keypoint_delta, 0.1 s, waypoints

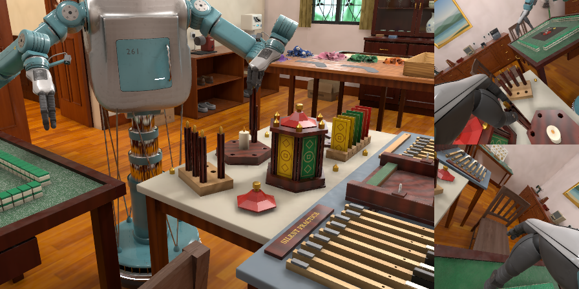R -464 314 1079, 0 100 0, 37 0 -93, 96, tips 15 -12 123, 21 106 124, 4 106 125. L 114 286 1301, -17 98 12, 55 0 84, 9, tips 15 -28 125, 15 -60 126, 7 -44 64. Base. Camera 544, 0 34 94, 100 1 0

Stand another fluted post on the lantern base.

R500501500501499499501499499 L532517535493500492504500506t501491497i502509497m500500500 B500500500
